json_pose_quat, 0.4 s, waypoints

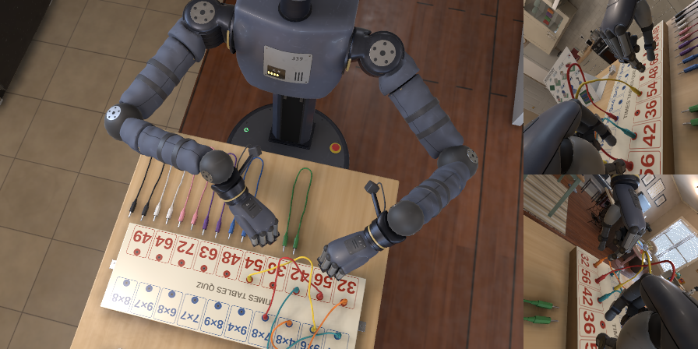R 557 42 128, 27 14 -95, 43 87 25, 8, tips 15 30 124, 15 63 125, 6 43 74, -10 40 66, -21 39 60. L 591 207 132, 29 -12 -95, -48 84 -25, 9, tips 15 -30 124, 15 -64 125, 6 -44 75, -10 -40 66, -22 -39 59. Base. Camera 854 120 1291, -36 -10 -93, -23 97 -1
{"right": {"position": [0.557, 0.042, 0.128], "rotation": [0.118, 0.234, 0.960, 0.100], "gripper": 0.008, "thumb": [0.015, 0.030, 0.124], "index": [0.015, 0.063, 0.125], "middle": [0.006, 0.043, 0.074], "ring": [-0.010, 0.040, 0.066], "little": [-0.021, 0.039, 0.060]}, "left": {"position": [0.591, 0.207, 0.132], "rotation": [0.123, -0.267, 0.951, -0.099], "gripper": 0.009, "thumb": [0.015, -0.030, 0.124], "index": [0.015, -0.064, 0.125], "middle": [0.006, -0.044, 0.075], "ring": [-0.010, -0.040, 0.066], "little": [-0.022, -0.039, 0.059]}, "base": [0.000, 0.000, 0.000]}

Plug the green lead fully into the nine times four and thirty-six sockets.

{"right": {"position": [0.525, 0.077, 0.084], "rotation": [0.308, 0.040, 0.949, 0.051], "little": [-0.021, 0.039, 0.059]}, "left": {"position": [0.533, 0.185, 0.091], "rotation": [0.312, -0.063, 0.947, -0.043], "little": [-0.021, -0.040, 0.059]}, "base": [0.000, 0.000, -0.001]}
